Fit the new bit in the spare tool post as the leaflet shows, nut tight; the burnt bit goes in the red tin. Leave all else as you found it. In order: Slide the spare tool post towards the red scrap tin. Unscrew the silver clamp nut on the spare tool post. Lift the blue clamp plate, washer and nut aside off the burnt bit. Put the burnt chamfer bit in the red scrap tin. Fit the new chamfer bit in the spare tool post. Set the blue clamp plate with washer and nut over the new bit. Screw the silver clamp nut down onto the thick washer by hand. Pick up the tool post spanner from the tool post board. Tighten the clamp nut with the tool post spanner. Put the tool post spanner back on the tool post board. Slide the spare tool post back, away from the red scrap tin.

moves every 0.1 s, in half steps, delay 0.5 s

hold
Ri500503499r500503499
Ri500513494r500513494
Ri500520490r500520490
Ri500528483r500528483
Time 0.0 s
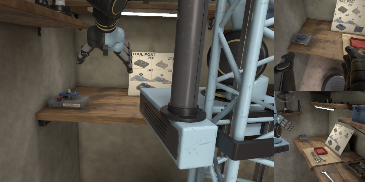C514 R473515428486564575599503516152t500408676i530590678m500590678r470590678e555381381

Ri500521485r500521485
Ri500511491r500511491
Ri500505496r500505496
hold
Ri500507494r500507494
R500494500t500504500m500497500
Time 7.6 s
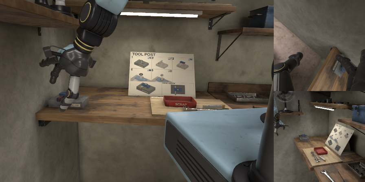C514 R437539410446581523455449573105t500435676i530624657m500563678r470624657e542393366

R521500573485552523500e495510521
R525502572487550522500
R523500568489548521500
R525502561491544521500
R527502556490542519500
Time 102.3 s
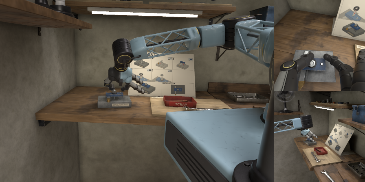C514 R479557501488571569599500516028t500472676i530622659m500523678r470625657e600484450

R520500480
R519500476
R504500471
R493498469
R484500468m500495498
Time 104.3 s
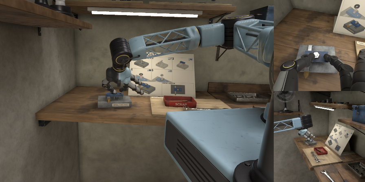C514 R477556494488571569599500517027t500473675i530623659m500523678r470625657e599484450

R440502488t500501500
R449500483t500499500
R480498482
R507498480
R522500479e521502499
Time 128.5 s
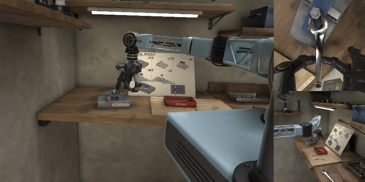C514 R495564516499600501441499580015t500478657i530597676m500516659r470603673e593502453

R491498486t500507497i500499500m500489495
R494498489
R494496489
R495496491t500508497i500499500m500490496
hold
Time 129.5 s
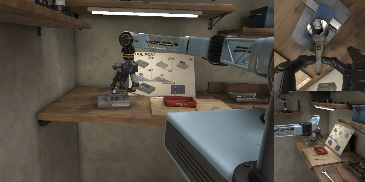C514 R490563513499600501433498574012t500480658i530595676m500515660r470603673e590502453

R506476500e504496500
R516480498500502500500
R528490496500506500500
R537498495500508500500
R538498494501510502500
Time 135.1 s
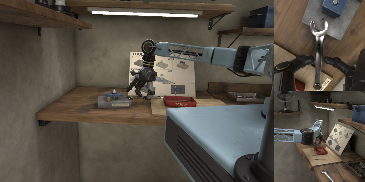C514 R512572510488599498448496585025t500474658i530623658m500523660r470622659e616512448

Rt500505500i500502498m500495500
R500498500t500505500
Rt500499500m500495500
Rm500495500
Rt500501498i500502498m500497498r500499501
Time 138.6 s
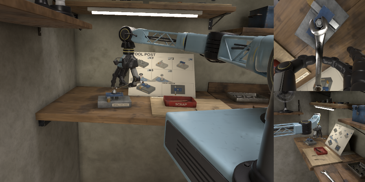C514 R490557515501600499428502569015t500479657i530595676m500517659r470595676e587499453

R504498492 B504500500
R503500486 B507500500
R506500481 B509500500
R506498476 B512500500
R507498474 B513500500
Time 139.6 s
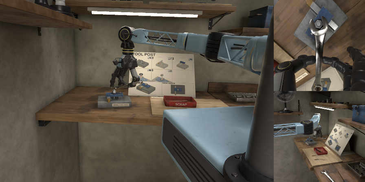C514 R489557515500600500427500569014t500479657i530595676m500517659r470595676e588499457

R505500474 B513500500
R504500477 B511500500
R504498483 B509500500
R504496488 B506500500
B503500500
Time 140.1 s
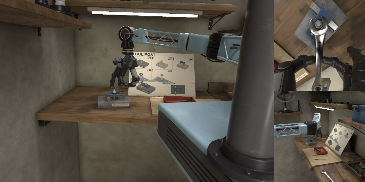C514 R489557515500600499427500568014t500479657i530595676m500517659r470595676e592499464

hold
hold
hold
R505502509501500502500e507512497
R511504517504500505500
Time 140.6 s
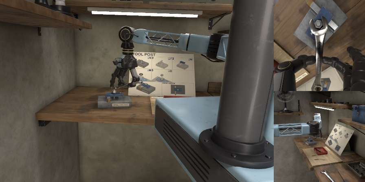C514 R489557515500600499427500568014t500479657i530595676m500517659r470595676e594500469

R515506522505502507500
R514502520505502507500
R509514512
R504518505
R500512500
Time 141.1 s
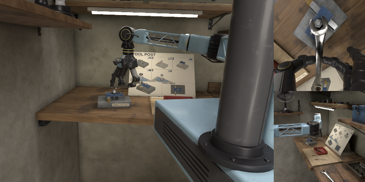C514 R490558516499600500427500568014t500479657i530595676m500517659r470595676e595500469

hold
hold
hold
R499502498
R501506497
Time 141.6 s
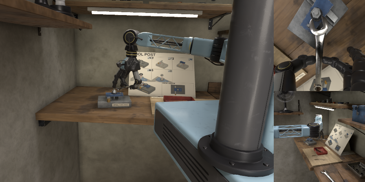C514 R492561520496600502428495569014t500479657i530595676m500517659r470595676e599503468

R501510497
R499510498
R499506496
R496502495
R494500496
R491498499
R490498502500494500500
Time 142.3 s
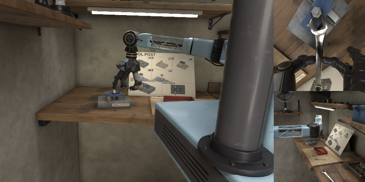C514 R492562520496600502428495569014t500479657i530595676m500517659r470595676e599504468

R490498502500488500500
R490498502500486500500
R490498502500488500500
hold
hold
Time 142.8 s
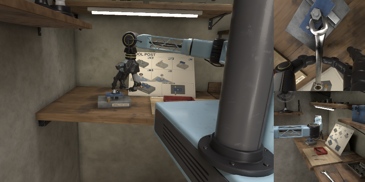C514 R491563519496600502428495569014t500479657i530595676m500517659r470595676e598505468

R500500500
hold
hold
hold
R499496498500498500500
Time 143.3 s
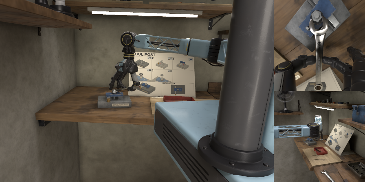C514 R489563520496600502422496562014t500479657i530595676m500517659r470595676e596504469

R494496496500494500500
R493496492
R494498489
R496498489
R496498489
R496498491e503506501
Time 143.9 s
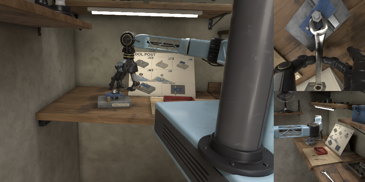C514 R488563519495600502421495561014t500479657i530595676m500517659r470595676e596504469

Re503506501
hold
R499500498
hold
hold
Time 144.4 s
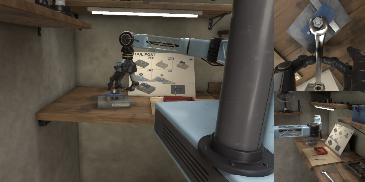C514 R487563517495600502420495560014t500479657i530595676m500517659r470595676e595504469

R510494492500512500500
R518490487500526500500
R523490483500534500500
R521494482500534500500
R520498480500532500500e525506497
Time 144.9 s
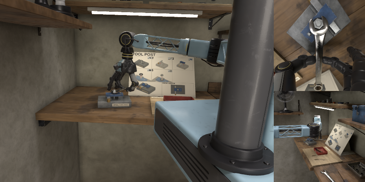C514 R487563516495600501420495560014t500479657i530595676m500517659r470595676e595505469

R519498478500532500500
R517500477498532501500
R516500475498532501500
R515500473498532501500
R515500473500532500500
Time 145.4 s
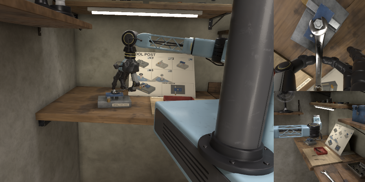C514 R491562513496600503437495577014t500479657i530595676m500517659r470595676e600504468

R513500472499532498500e516504496
R510502469500532500500t500507497m500488495
R508502469502534499500
R507500467504532500500
R504500466504532500500
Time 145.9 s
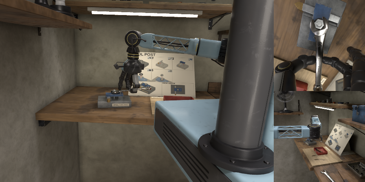C514 R496562507496600504462495593014t500479657i530595676m500517659r470595676e606504467

R504502466504532500500e508504499
R501502468504532500500
R498502467504532499500
R496502465504532499500
R493502464506532498500
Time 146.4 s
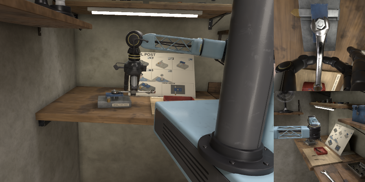C514 R498563499498600507492493599014t500480657i530595676m500518660r470595676e610504466

R492502467506532498500e487502505
R490502467504530499500e482500504
R493502477502518499500e491502504
Rt500503498m500485492
R497500493500500500500t500503499
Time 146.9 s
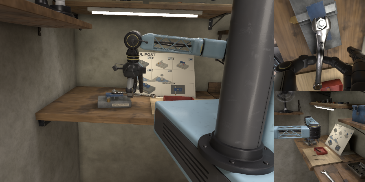C514 R497563492501599512522488597014t500481657i530595676m500519661r470595676e611504465

hold
R498500494
R497500493500502500500m500482490
R491502482502516499500t500504498m500481489
R484502470504530499500t500505498
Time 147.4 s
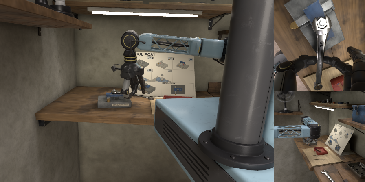C514 R496564487504599514538486591014t500482656i530595676m500520661r470595676e608503466

R480502465505534496500e469474507
R478502465507532495500e458450507
R475504469508532493500t500504499e456454508
R473504467508532493500e450470508
R472506470506530493500t500503499e445460506
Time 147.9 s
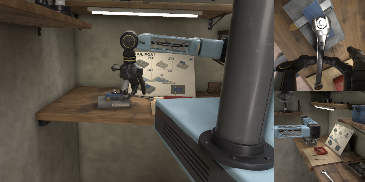C514 R496564486505599514546485588014t500482656i530595676m500519661r470595676e607503466

R470506471505530492500e437450504
R466504472507530491500t500502500e429454503
R465504475505528492500t500504497m500480490e434458501
R474502482504518494500e455472500
Rt500503498e472486500
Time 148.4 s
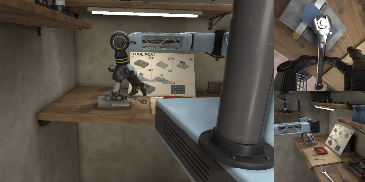C514 R491564480514598517569478569014t500484656i530595676m500521661r470595676e598495468

hold
hold
R478502487497512503500
R468500484496526508500m500478489
R461500482496532508500t500503499
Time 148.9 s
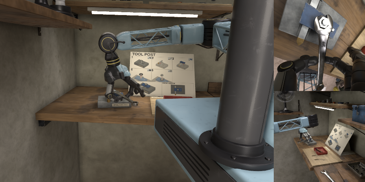C514 R487565476524596517581471550014t500485655i530595676m500522661r470595676e585484468

R458496484496534508500e474516504
R464496490498534505500t500504499m500487494e475514503
R462496491500532504500e467508502
R467498491502520499500t500503499e468500501
hold
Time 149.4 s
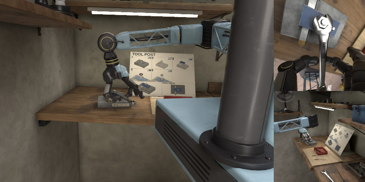C514 R484565474522597512588475540003t500487654i530595676m500514659r470595676e584485468

R485496495
R497500499500500500500m500483491
hold
Rm500484492
R490498497t500503500m500485493
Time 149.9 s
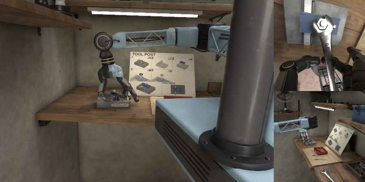C514 R478565473520598505596480517001t500491653i530595676m500515659r470595676e580488469

hold
Rt500502500i500498501m500486493r500498501
R495498498499494498500t500498502i500493503m500491497r500492503
R499496498500488500500t500494503i500492503m500497499r500491503
R504496499499486503500t500494503i500501500m500498500r500502499
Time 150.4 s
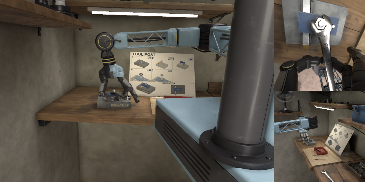C514 R479566473518598505597481517000t500491653i530595676m500511658r470595676e582489469

R506496500499484503500t500496502i500512495m500497499r500513495
R507498502499484503500t500501500i500515493m500493497r500516493
R510496503499486503500t500504498i500509496m500490495r500509496
R512496504497488503500t500503498i500507496m500493496r500507496
R514498503497488503500t500499500i500512493m500501499r500513492
